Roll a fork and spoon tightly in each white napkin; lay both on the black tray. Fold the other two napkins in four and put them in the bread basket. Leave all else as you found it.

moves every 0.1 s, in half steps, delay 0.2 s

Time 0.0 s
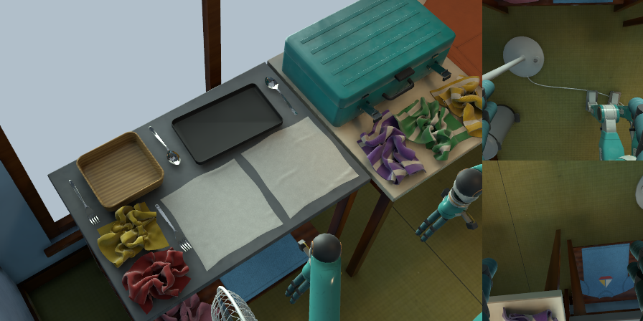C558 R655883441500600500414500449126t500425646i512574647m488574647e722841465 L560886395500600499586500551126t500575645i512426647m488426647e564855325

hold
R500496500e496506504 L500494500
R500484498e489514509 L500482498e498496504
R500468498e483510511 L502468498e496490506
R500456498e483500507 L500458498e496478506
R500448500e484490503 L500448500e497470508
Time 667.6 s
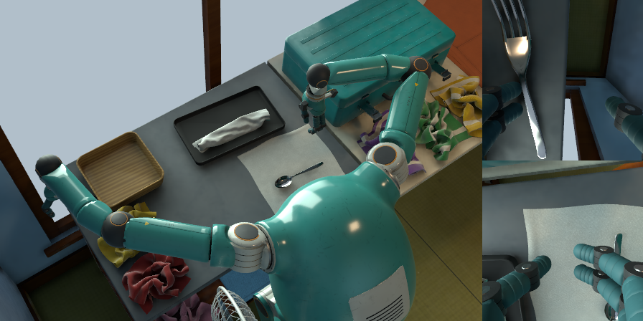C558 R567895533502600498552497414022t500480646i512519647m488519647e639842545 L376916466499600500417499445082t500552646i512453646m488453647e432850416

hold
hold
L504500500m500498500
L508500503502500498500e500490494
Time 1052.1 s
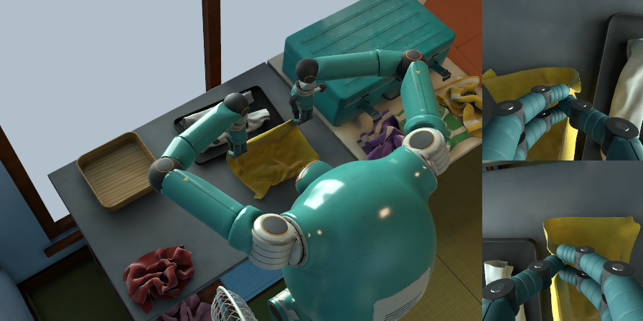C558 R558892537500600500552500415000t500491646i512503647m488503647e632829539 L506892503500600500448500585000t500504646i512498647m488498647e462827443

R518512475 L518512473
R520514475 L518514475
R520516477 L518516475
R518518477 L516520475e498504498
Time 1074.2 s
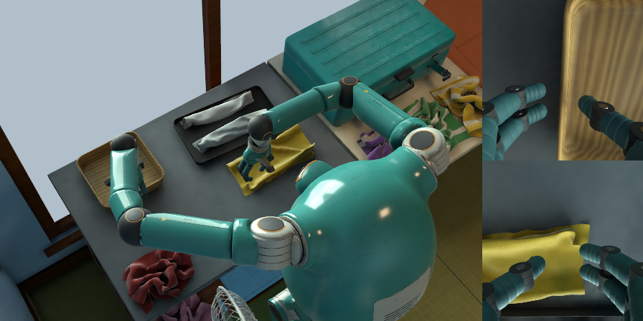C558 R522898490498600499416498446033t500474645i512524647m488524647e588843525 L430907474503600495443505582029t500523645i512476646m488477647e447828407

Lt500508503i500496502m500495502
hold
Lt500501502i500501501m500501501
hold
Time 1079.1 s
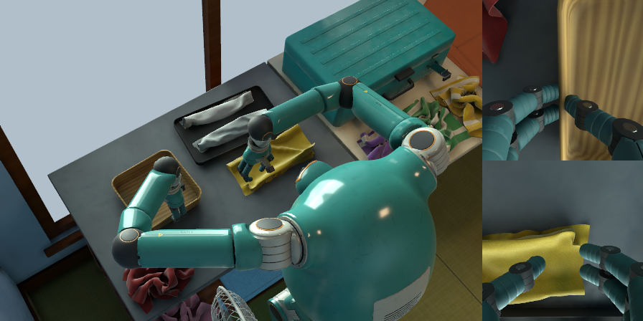C558 R522898490498600499416498446033t500474645i512524647m488524647e588844525 L463908456504600494445507583000t500509645i512491646m488492646e446824391

L538500473
L538500475i500508496m500507497
L540500477498502498500
L542500479
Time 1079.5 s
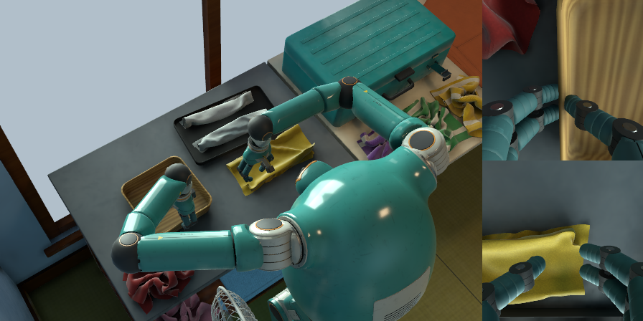C558 R522898490498600499416498446033t500474645i512524647m488524647e588844525 L471908450504600493446508584000t500509645i512491646m488492646e446823388

L542502481498502498500
L543502483e500500506
L543502483498502498500
L535502487
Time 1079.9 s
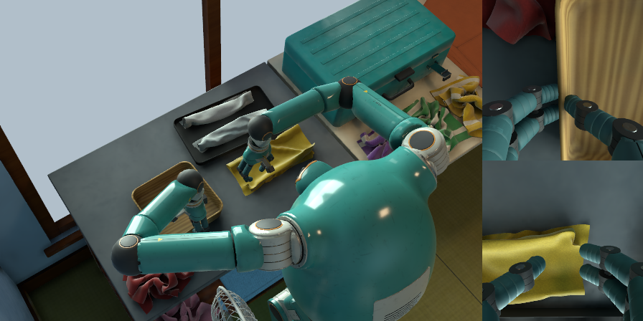C558 R522898490498600499416498446033t500474645i512524647m488524647e588844525 L480908446505600492447509584000t500509645i512491646m488492646e446824387

L525502492
L514502495
hold
hold
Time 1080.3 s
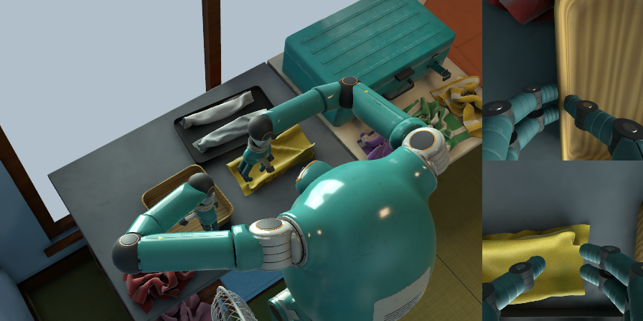C558 R522898490498600499416498446033t500474645i512524647m488524647e588844525 L487908443505599491448510585000t500509645i512491646m488492646e446824389

hold
Lt500495498i500505498m500504499
Lt500499500i500501500m500501500
L500500500498502500500t500502500i500498500m500498500
Lt500503500i500497500m500497500
Lt500504500i500496500m500496500
Lt500508500i500492500m500491500
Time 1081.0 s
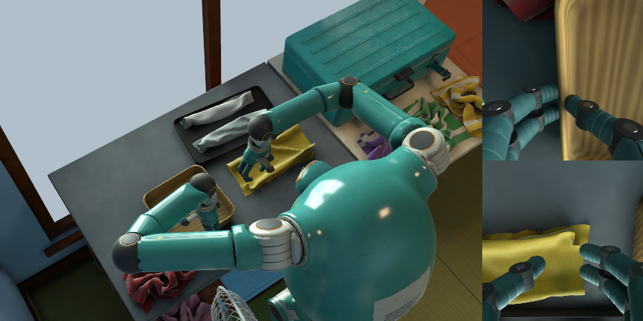C558 R522898490498600499416498445033t500474645i512524647m488524647e588844525 L488908443506599491448511585002t500510645i512490646m488492647e446825389

Lt500511500i500491500m500488500
Li500492500
Lt500505500
hold
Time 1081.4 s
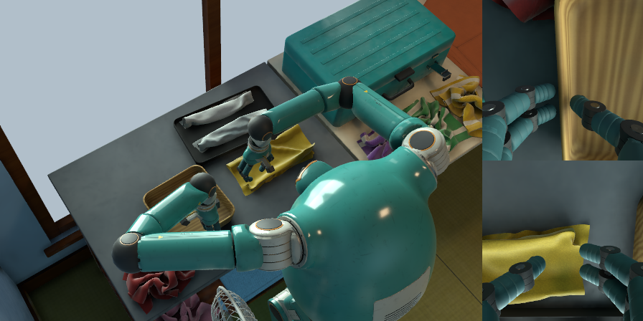C558 R522898490498600499416498445033t500474645i512524647m488524647e588844525 L488908443506599490449511585017t500518645i512483646m488484647e446825389

hold
hold
L500474500t500498500i500501500m500502500
R500502500 L500448502t500494499i500504500m500505499
L500438504502504500500t500498500i500501500m500502500
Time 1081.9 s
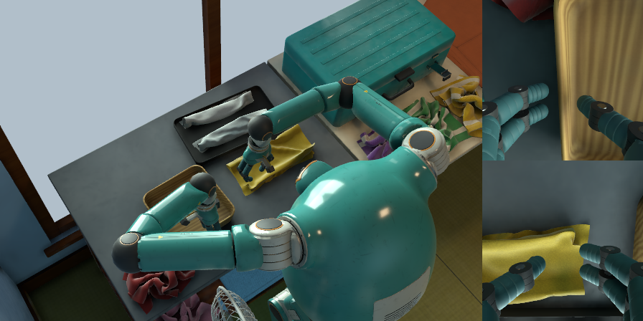C558 R522898490498600499416498446033t500474645i512524647m488524647e588844525 L488908443506599491449511585027t500523645i512478646m488478647e446825389

R500502500500500498500 L499446508502508500500t500495498i500504499m500505499
R500500500 L495460516500516500500t500502500i500499500m500499500
L490478525500526500500
L487486539502532500500
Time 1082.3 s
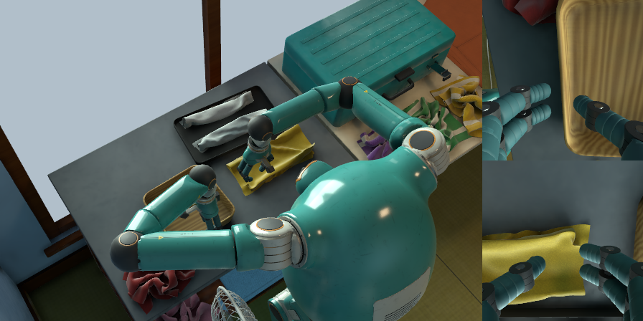C558 R522898490499600499416498446033t500474645i512524647m488524647e588844525 L487897444505600492451510587021t500519645i512481646m488481646e446818388

L486488549502534500500
L484490557502534500500
L483492563502532500500
L483492565502532502500e502504550
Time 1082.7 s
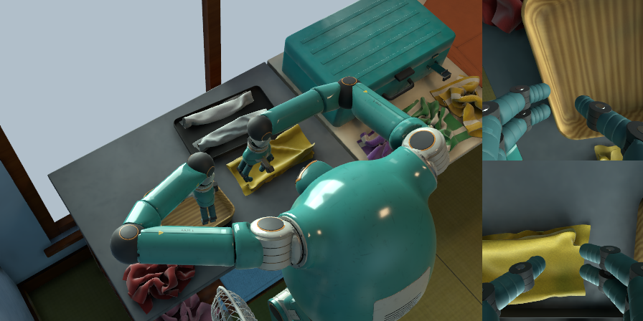C558 R522898490499600499416499446033t500474645i512524647m488524647e588844525 L485893452503600492471509595024t500521645i512480646m488480646e446819393

L485494565504532502500
L487496563504532500500
L491498560502532500500
L496498554502534500500
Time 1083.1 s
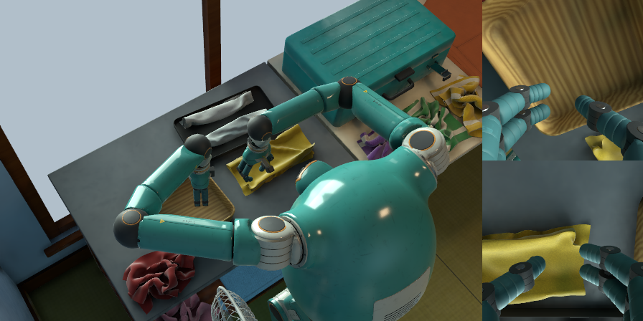C558 R522898490499600499416499446033t500474645i512524647m488524647e588843525 L481891465501600493495507600024t500521645i512480646m488480646e446820404

L500500546502534500500
L505500544502532500500
L509502545502532500500
R498502500 L512502547502532500500
